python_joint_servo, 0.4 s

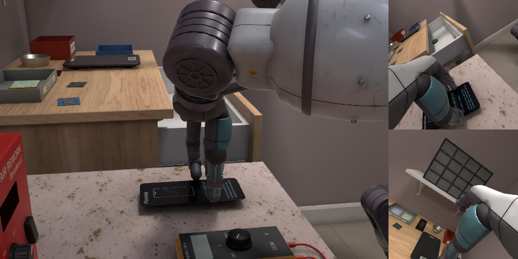R joints 112 57 -24 124 -123 99 -139, 673 -317 1265, 48 0 -88, 88 0 48, 119, tips 21 -14 152, 30 130 154, 6 130 155. L joints 110 58 -77 85 118 -76 -69, 754 325 794, -4 -1 -100, 0 100 -1, 52, tips 21 -17 153, 30 -87 155, 6 -92 154. Torso joints 289. Camera 868 930 1083, -14 -94 -32, -99 15 0
right.servo_j([1.963, 1.003, -0.423, 2.164, -2.139, 1.728, -2.419])
right.gripper.move(0.119)
right.move_thumb(0.021, -0.014, 0.152)
right.move_index(0.030, 0.130, 0.154)
right.move_middle(0.006, 0.130, 0.155)
left.servo_j([1.920, 1.017, -1.340, 1.477, 2.051, -1.321, -1.205])
left.gripper.move(0.052)
left.move_thumb(0.021, -0.017, 0.153)
left.move_index(0.030, -0.087, 0.155)
left.move_middle(0.006, -0.092, 0.154)
torso.move(0.289)

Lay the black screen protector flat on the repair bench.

left.servo_j([1.905, 1.016, -1.340, 1.478, 2.038, -1.307, -1.212])
left.gripper.move(0.038)
left.move_thumb(0.022, -0.029, 0.152)
left.move_index(0.030, -0.082, 0.153)
left.move_middle(0.006, -0.088, 0.153)
